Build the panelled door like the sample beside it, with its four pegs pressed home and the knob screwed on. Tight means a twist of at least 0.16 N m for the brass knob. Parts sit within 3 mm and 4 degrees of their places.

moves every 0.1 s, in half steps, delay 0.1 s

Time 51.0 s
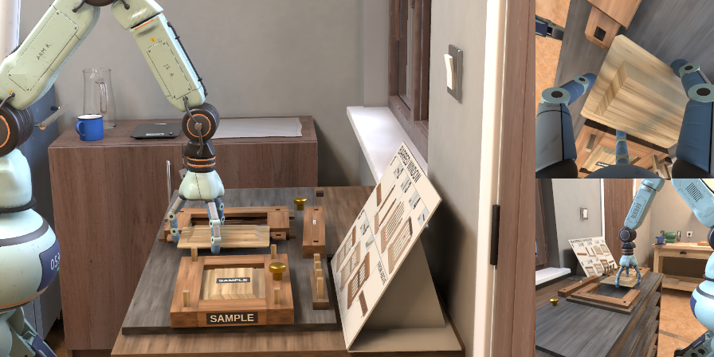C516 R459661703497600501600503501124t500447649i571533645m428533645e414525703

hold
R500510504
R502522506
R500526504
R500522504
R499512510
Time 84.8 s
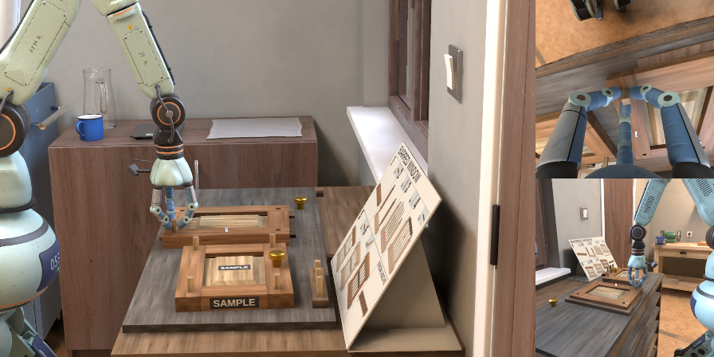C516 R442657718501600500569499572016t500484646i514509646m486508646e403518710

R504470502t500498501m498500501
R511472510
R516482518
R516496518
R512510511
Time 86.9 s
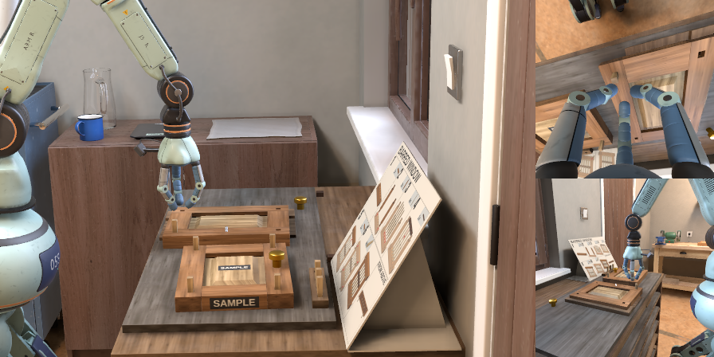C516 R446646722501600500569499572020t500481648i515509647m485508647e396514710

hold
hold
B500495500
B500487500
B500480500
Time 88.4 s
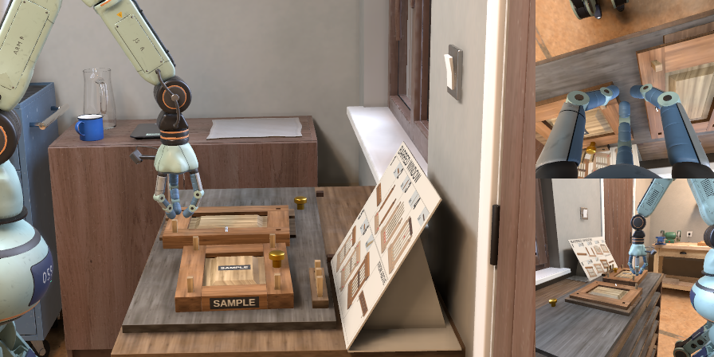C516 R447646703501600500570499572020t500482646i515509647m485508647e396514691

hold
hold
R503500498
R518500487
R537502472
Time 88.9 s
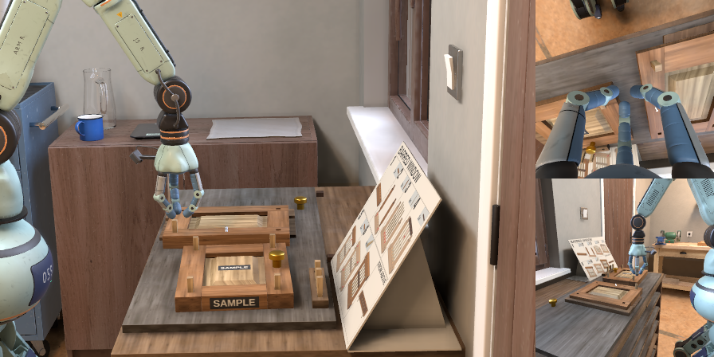C516 R447646703501600500570499572020t500482646i515509647m485508647e396514691

R564502455
R583502440
R594504431
R600504427
R602504426
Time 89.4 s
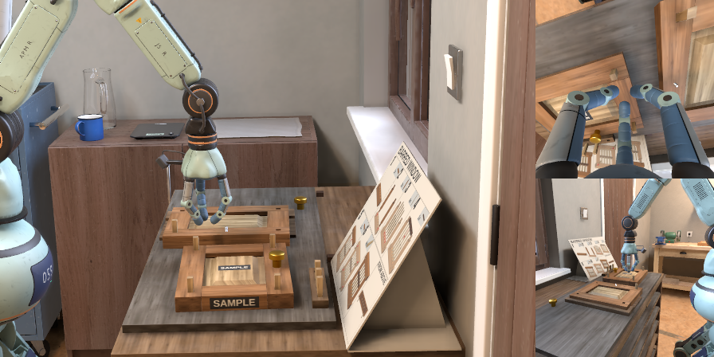C516 R468647688500600501570500572020t500482646i515509647m485508647e410522685

R600504427
R602502426499502498500
R604502425
R602504426
R599504428
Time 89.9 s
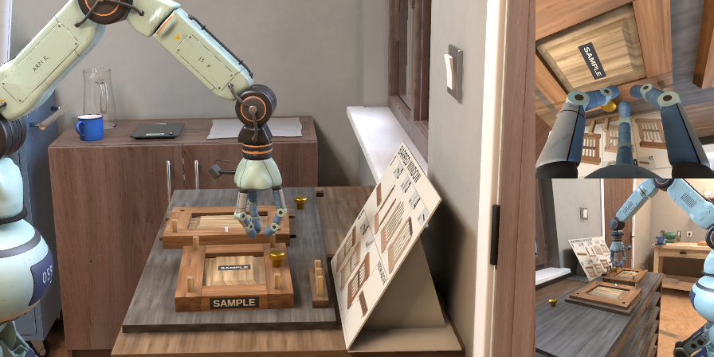C516 R496647668500600501570500571020t500482646i515509647m485508647e427538676

R595504430
R586506438
R560512457
R534516476
R517512489
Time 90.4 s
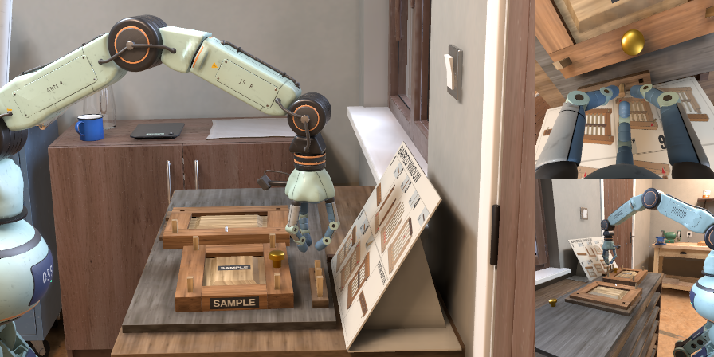C516 R517650653500600501570500571020t500482646i515509647m485508647e438557669

R508506495
R503502498
R502502499
hold
hold
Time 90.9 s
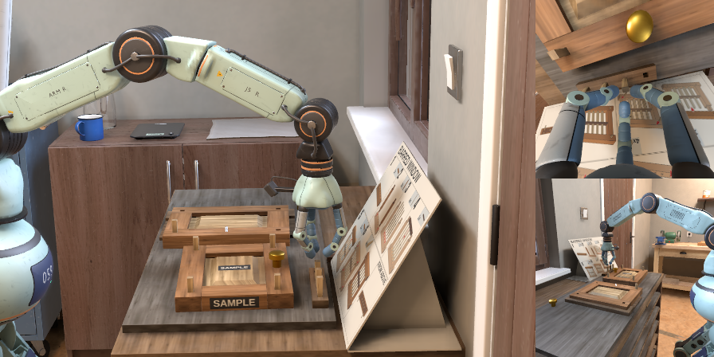C516 R519651652501600500570499571020t500482646i515509647m485508647e439559669

hold
R499514503500502500500
R499530503
R501536502
R500530500
R500518500
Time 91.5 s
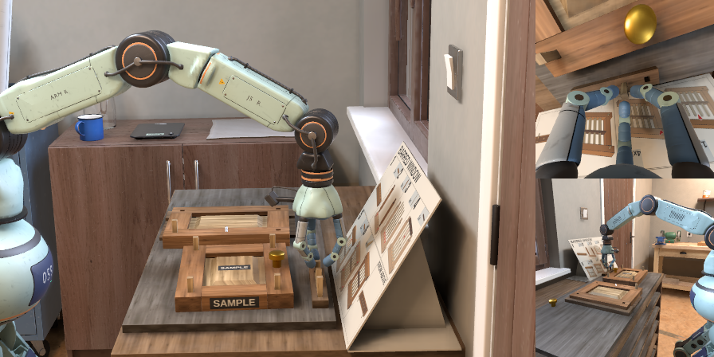C516 R519657652500600500571499571020t500482646i515509647m485508647e440562669

hold
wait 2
Rt500504500i496498500m505498500
hold
Rt500504500i496498500
Ri497498499m503498499
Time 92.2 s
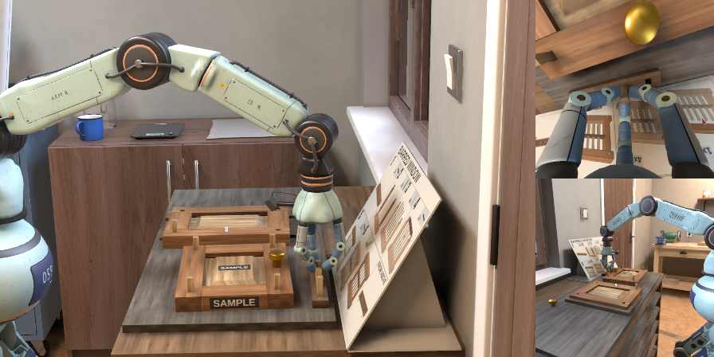C516 R519658652501600500571499571014t500485646i513508647m488507647e441562668

Rt500505498i493496496m506496496
Rt500507496i490494494m510494494
R500490500i491495495m509495495
R500468500i492495496
R498442501
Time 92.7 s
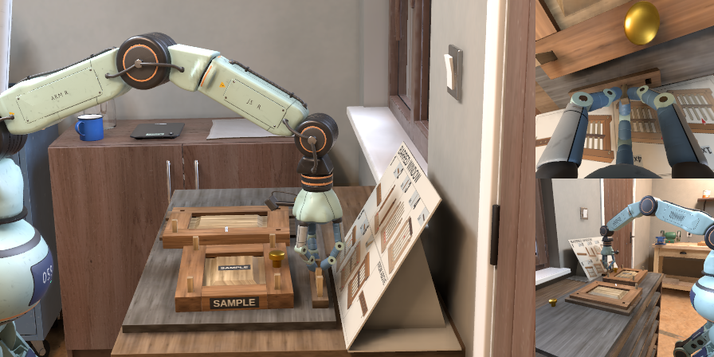C516 R519657652500600500571499571009t500487646i510506646m490506646e440560669

R498422504
R485426521
R465448553
R446472579
R434488594
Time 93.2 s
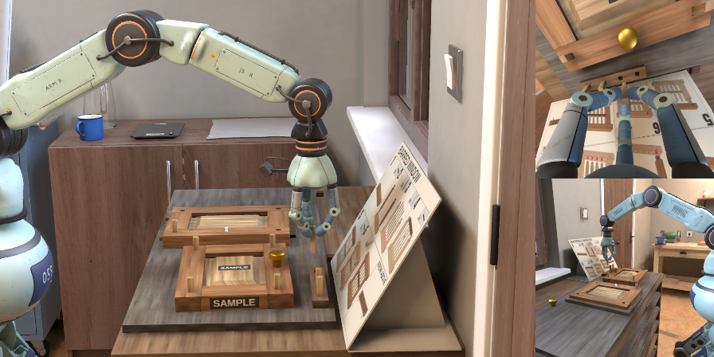C516 R514640660501600500571499571009t500487646i510506646m490506646e432545674

R430498599
R431500601
R432500598
R430500599
R429500602
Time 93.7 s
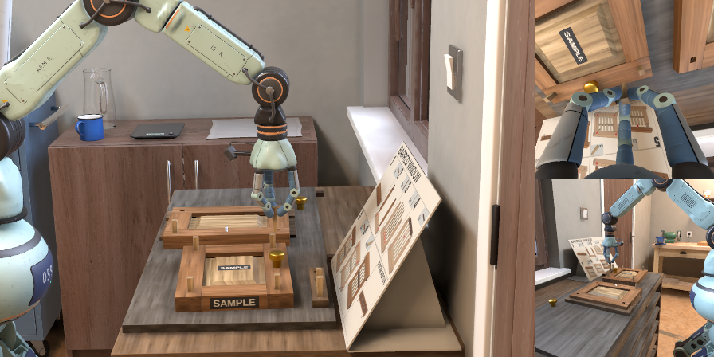C516 R497640684501600500571499571009t500487646i510506646m490506646e422532684

R429498602
R430498599
R429500602
R433500599
R431500601
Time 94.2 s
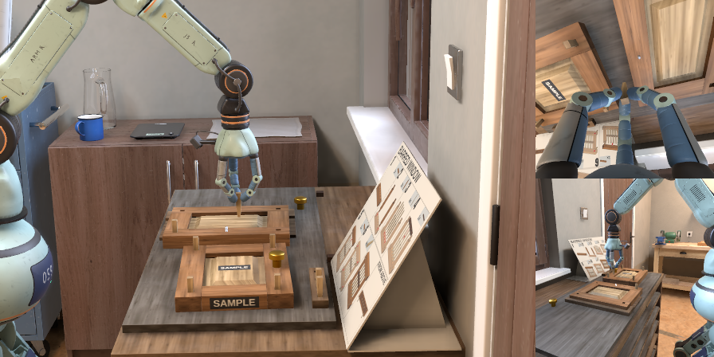C516 R475640713501600500571499571009t500487646i510506646m490506646e409522696

R431500601
R429500602
R430500599
R429500602m507495496
R433502597501498502500
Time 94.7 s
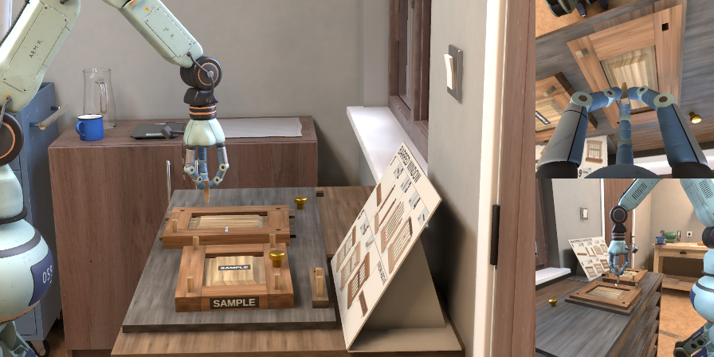C516 R456640740501600500571499571009t500487646i510506646m490506646e401519706

R437504592
R451512569i493494496m507496496
R474522538
R489522516
R496514505
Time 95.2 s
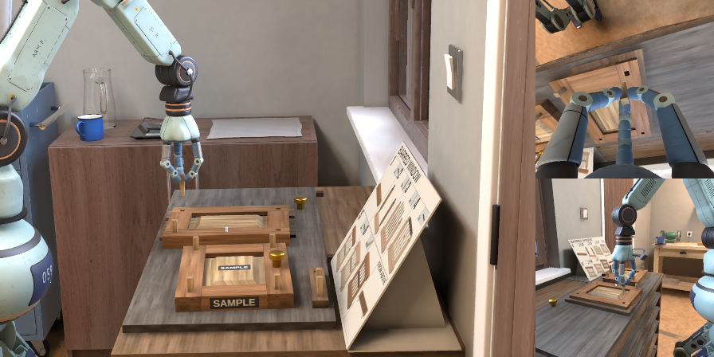C516 R443643758501600500570500571009t500486646i511506646m490506646e400520713

R498508501
hold
hold
hold
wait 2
R500516500500502500500
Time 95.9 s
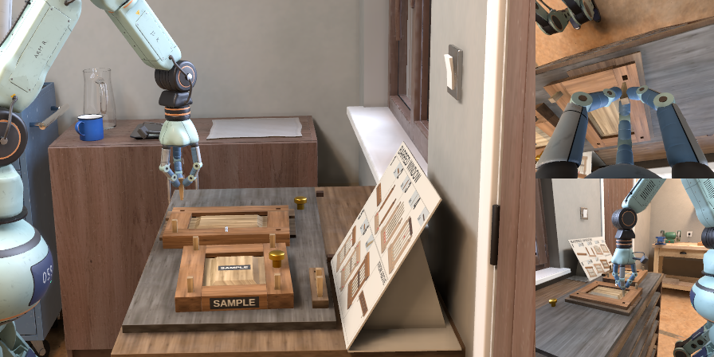C516 R443644758500600500570499571009t500486646i511506646m490506646e400520713

R499530503500504500500
R499534503500504500500
R498532501
R499528498500502500500
R499526498
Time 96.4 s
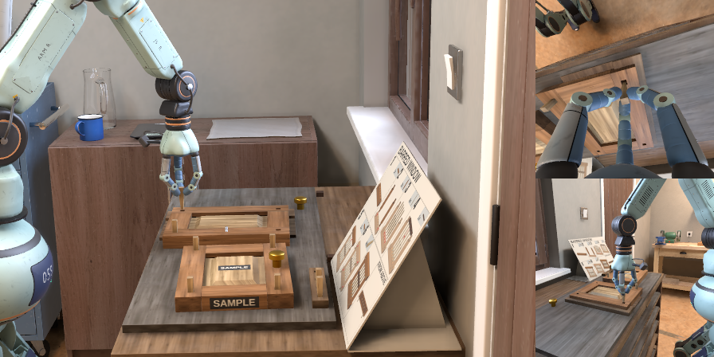C516 R442651759500600500572500569009t500486646i511506646m490506646e403523716

R502526499
R500524500
R500514500
hold
hold
